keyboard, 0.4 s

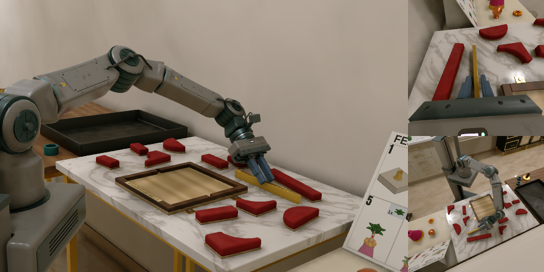R 186 482 1335, 46 67 -59, -78 0 -62, 21. Base. Camera 515, 1 27 96, 100 -4 0

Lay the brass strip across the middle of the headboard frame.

> f4 x15
